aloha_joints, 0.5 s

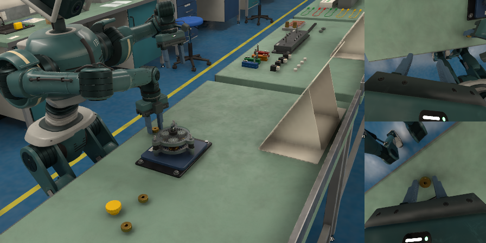R joints 96 -3 -105 101 -87 73 -57, 315 93 16, 1 1 -100, 35 94 1, 36. L joints 140 97 -108 141 -73 103 27, 272 326 186, 19 -8 -98, -36 -93 0, 61. Torso joints 355. Base. Camera 1059 -863 669, -48 74 -46, 85 52 -6
[2.449, 1.688, -1.887, 2.462, -1.273, 1.799, 0.478, 0.56, 1.680, -0.052, -1.837, 1.763, -1.522, 1.278, -0.994, 0.33, 0.355, 0.000, 0.000, 0.000]

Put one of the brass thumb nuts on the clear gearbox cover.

[2.449, 1.688, -1.887, 2.462, -1.273, 1.799, 0.478, 0.56, 1.679, -0.052, -1.837, 1.763, -1.522, 1.278, -0.995, 0.20, 0.355, 0.000, 0.000, 0.000]
